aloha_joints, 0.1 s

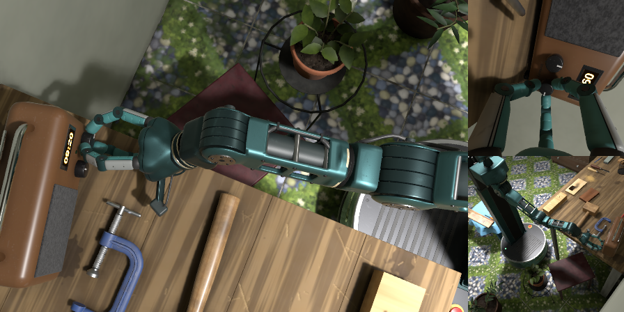R joints -11 51 54 12 -68 6, 818 176 57, 95 22 -23, 27 -21 94, 22, tips 0 -19 152, 17 10 152, -17 10 152. Torso joints 443. Camera 571 227 822, 4 -15 -99, -92 -38 2
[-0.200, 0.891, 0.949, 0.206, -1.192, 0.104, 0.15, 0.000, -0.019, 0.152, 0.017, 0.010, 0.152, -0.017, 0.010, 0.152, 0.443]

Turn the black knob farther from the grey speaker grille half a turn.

[-0.191, 0.888, 0.952, 0.260, -1.190, 0.133, 0.05, 0.000, -0.008, 0.147, 0.002, 0.001, 0.144, -0.001, 0.001, 0.143, 0.443]
